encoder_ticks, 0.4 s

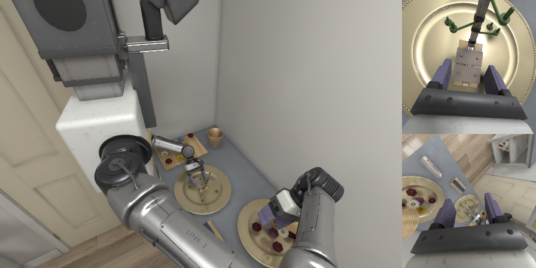R joints 94 58 -103 103 -65 105 -38, 413 -332 409, -58 2 -82, -81 11 58, 60. L joints -16 22 -21 100 58 -54 109, 294 128 29, 19 -69 -70, -96 -26 0, 67. Torso joints 670. Base. Camera 151 -542 975, 17 73 -66, 97 -23 0
3113,2713,880,3219,1312,3241,1615,60,1870,2299,1811,3182,2711,1438,3291,67,670,0,0,2048

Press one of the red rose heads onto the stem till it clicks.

3113,2713,880,3219,1312,3240,1616,60,1870,2299,1811,3185,2708,1436,3295,67,671,0,0,2048
